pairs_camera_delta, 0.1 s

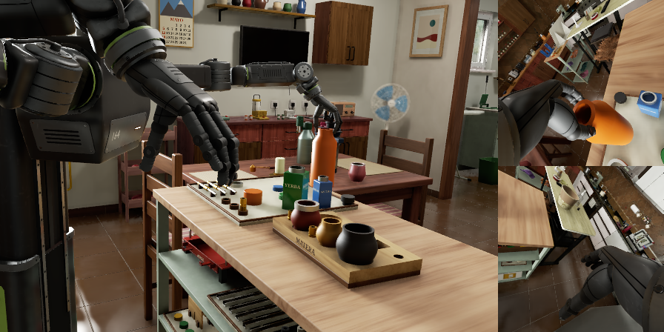R -68 2 477, -4 98 22, 95 10 -28, 81, tips 13 -10 103, 18 89 104, 3 90 105, -11 90 102, -24 88 86. L 256 -121 1455, -5 98 21, -98 -9 18, 43, tips 12 -11 105, 20 -67 105, 5 -68 105, -8 -34 49, -18 -34 44. Base. Camera 426, 4 -98 -21

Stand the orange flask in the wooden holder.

R: position x=-1 y=+0 z=-1 rotation rx=+0.0 ry=+0.0 rz=-0.1 | L: position x=+1 y=-73 z=-28 rotation rx=+0.1 ry=+0.0 rz=+0.0 grip=-15 thumb thumb_x=+3 thumb_y=-30 thumb_z=-8 index index_x=-2 index_y=+16 index_z=-3 middle middle_x=+0 middle_y=+16 middle_z=-4 ring ring_x=+0 ring_y=-1 ring_z=-1 little little_x=+0 little_y=+0 little_z=-1 | base forward=+0 left=+0 turn_left=+0.0
